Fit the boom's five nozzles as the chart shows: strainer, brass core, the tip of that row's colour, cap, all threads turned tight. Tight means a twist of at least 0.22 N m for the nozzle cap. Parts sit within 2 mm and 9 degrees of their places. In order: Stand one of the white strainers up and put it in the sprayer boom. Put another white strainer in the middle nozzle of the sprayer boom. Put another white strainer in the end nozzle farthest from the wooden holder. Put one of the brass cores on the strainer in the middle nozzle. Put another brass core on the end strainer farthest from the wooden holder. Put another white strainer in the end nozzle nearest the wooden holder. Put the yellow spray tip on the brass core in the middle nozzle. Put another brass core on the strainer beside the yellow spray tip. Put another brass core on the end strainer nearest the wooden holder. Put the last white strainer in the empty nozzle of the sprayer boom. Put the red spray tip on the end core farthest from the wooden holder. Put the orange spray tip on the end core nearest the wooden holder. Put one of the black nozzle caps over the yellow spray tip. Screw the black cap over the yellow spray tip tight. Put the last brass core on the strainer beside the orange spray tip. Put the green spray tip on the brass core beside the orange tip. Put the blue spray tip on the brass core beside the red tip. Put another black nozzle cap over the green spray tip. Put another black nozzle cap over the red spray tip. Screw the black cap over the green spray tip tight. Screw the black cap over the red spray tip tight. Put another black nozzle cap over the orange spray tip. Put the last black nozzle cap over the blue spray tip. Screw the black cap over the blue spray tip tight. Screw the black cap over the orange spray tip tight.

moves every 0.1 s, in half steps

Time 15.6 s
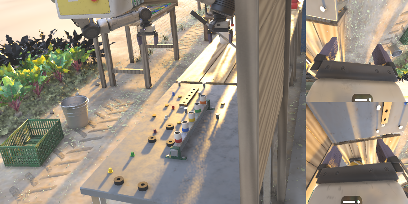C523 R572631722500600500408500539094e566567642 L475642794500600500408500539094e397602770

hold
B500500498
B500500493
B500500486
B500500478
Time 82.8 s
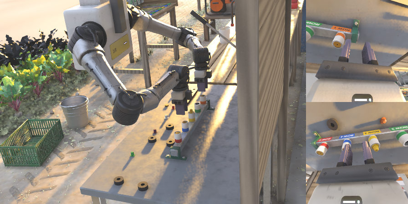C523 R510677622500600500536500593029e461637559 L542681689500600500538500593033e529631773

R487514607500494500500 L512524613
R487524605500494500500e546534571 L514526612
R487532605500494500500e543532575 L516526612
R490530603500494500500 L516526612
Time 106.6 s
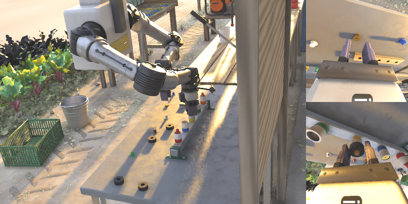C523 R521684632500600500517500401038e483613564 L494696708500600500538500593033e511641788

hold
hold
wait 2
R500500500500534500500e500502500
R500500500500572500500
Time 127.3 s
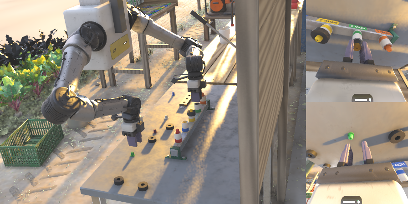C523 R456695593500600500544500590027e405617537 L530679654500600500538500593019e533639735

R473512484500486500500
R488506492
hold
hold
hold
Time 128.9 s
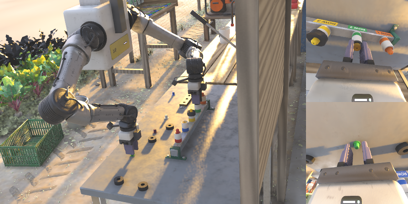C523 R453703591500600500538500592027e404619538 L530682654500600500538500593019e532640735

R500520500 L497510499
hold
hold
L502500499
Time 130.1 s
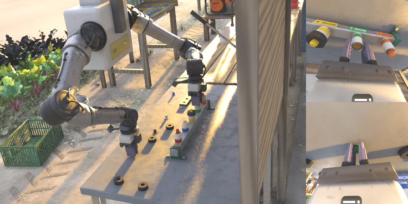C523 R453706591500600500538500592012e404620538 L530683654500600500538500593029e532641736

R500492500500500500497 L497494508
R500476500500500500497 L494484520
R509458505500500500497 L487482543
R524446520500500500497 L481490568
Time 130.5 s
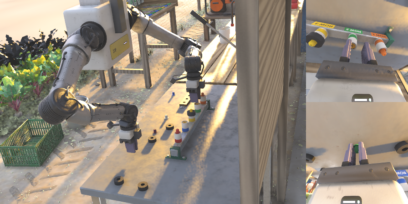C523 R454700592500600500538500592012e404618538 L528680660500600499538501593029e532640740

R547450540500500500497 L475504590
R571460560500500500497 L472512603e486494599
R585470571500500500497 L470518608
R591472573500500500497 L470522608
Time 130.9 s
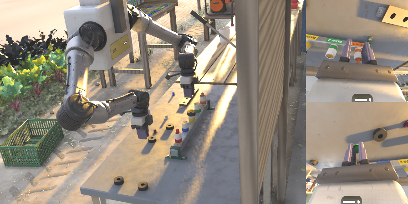C523 R466692602500600500538500592012e416627540 L523682678500600500538501593029e529640760

R588474572500500500497e608558539 L470524606
R588472572500500500497 L468524607
R589472569500500500497 L470522606
R590472571500500500497 L470522608
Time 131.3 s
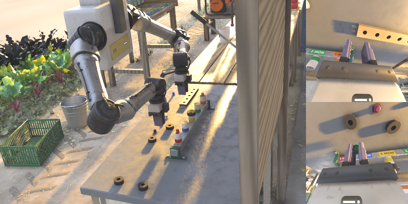C523 R485687617500600500538500592012e438638549 L517687700500600499538501593029e521636782

R588474572500500500497 L470522608
R588472572500500500497 L470522608
R588472572500500500497 L470522606
R588472572499500498497e595500569 L470522606
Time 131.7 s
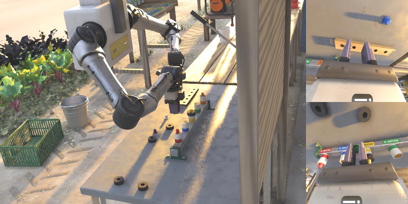C523 R505680634499600500538500592012e459643563 L510692725500600500538500593029e509626802

R588478572499500498497 L471520599
R590486571500500500497 L476518586
R584494567500500500497 L482514566
R573498559502500499497 L487510548
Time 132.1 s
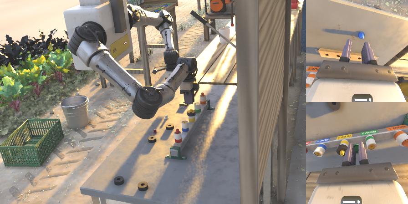C523 R521678646499600500538501592012e476642579 L506696740500600500538500593029e500614814

R556500545502500499497 L493506527
R540500530499500498497 L496504511
R524500518499500498497
R510500507500500500497 L499500498
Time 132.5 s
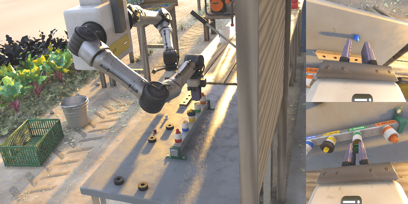C523 R530678654500600500538500592012e483641588 L505696744500600500538500593029e498611816

R503500501500500500497
R499500498500500500497
R500500500502498499497
R500500500500500500497
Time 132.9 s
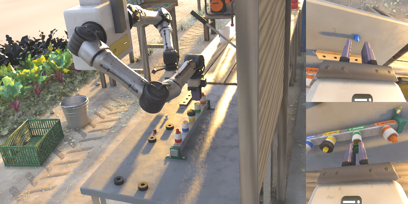C523 R530678654500600500538500593012e483641588 L504696744500600500538500593029e498611816

R500506500500500500497 L500508500
R500514500500500500505 L500522500
R499518498 L500534500
R499518498 L500538500
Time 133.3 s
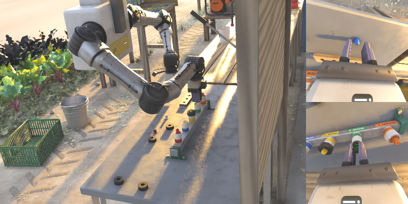C523 R530680654500600500538500592012e483642588 L505701744500600500538500593029e498613815

R500516500 L500534500
R498512501 L500524500
R498508501 L500514500
hold
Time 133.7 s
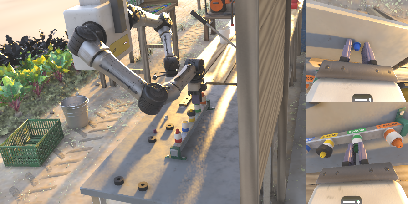C523 R530683654500600500538500592012e482643588 L505706744500600500538500593029e499617814

hold
R500500500500500500512 L500498500500500500480
hold
L500500500
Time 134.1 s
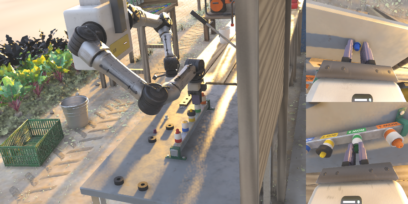C523 R530683654500600500538500592012e482643588 L505706744500600500538500593019e498617814

hold
hold
hold
R500496500500500500528 L500498500
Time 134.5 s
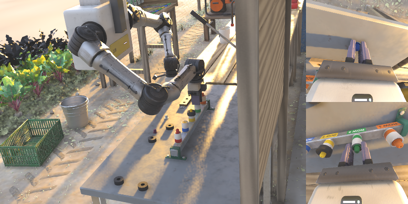C523 R530683654500600500538500592024e482643588 L505706744500600500538500593012e499617814

R500480500 L500484500500500500497
R498462496 L500468496500500500497
R483456477500496500500e497480469 L503454479500500500497e513488499
R462462451500494500500e478482442 L503450454500500500497
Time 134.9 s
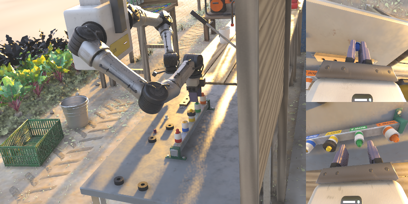C523 R528675651500600500536500593052e482641586 L505698742500600500538500593012e499614814

R441478424500490500500 L504458421500500500497
R431492411500488500500 L503472397500500500497
R424502405500488500500 L505480386500502500497
R424506407500488500500 L507480385500502500497
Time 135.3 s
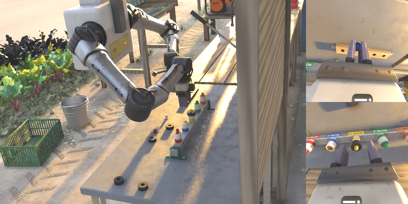C523 R516673636500600500530500595052e470639568 L506693724500600500538500592012e508626803

R425512409498488501500 L507480387500500500497e555570400
R427518408499486503500 L506480387500500500497
R427524408501486502500 L506480387500500500497
R427526408500488500500e395462429 L506480387500500500497
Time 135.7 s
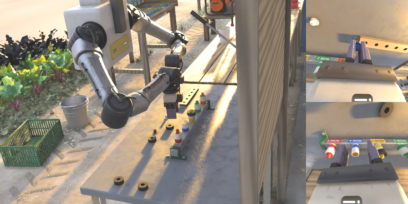C523 R500677617500600500521500598052e450635552 L507689700500600500538500592012e518640782

R425526409500488500500 L507480387500500500497
R428524410500488500500 L507478387500500500497
R428524410500488500500 L507480387500500500497
R427524408500488500500 L506480387500500500497e523514382
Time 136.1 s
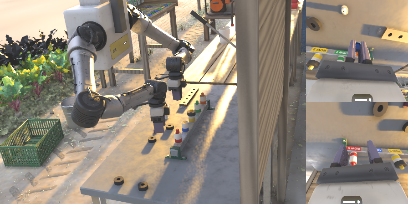C523 R483683595500600500511500599052e428625540 L509684674499600500538500592012e524647757

R425524409500488500500 L506480387499500498497e519504383
R428524410500488500500 L506478387499500498497
R428524410500488500500 L506478389500500500497e518482386
R427524408498488501500 L506480389500500500497e521466387
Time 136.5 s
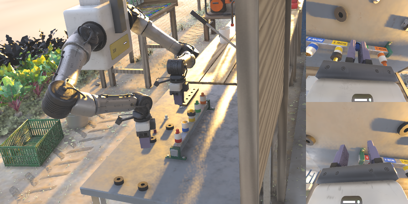C523 R468688576500600500502500600052e407611535 L510680651500600500538500592012e528646732

R428524410498488501500 L508480388500500500497e511466389
R428524410500488500500 L507480387498500501497
R425524409500488500500 L506488387498500501497
R428524410500488500500 L506496389499500498497
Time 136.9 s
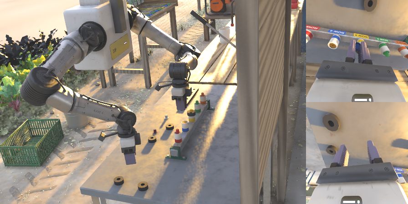C523 R453693558500600500493500600052e394598535 L511677627499600500538500592012e528640710

R437520421500490500500 L505502401499500498497
R448516434500490500500 L506506416497500499497
R461512454 L506506440498500501497
R473510470500496500500 L505504463500500500497
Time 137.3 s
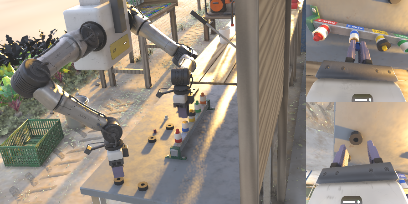C523 R443696546500600500488500599052e388590536 L512677612499600500538500592012e522637693

R489506485 L502502481499500498497
L502502495499500498497
R500500500 L501502502500500500497
L501502502500500500497
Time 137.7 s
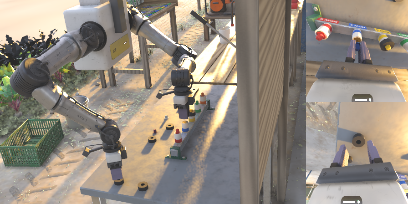C523 R442697544500600500487500599052e388590536 L512677610500600500538500592012e521636691

L500502500500500500497
L500512500500500500497
L499524503500500500497
L499526503500500500497
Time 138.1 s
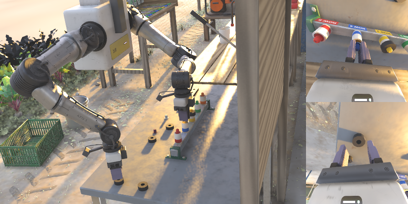C523 R442696544500600500487500599052e388590536 L512681610500600500538500592012e521637691

L500518500500500500512
hold
L502502499
hold
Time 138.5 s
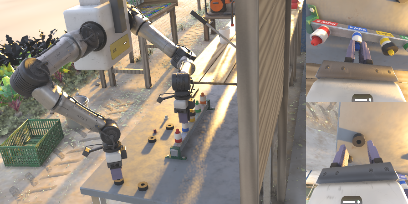C523 R442696544500600500487500599052e388590536 L512682610500600500538500592019e520638691

hold
hold
L500496500500500500528
L498480501e509488500
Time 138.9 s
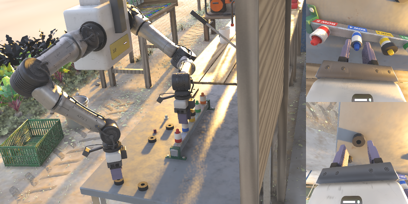C523 R442696544500600500487500599052e388590536 L512682610500600500538500592037e520638691

L492466502
L465466505
L433482511
L409516513
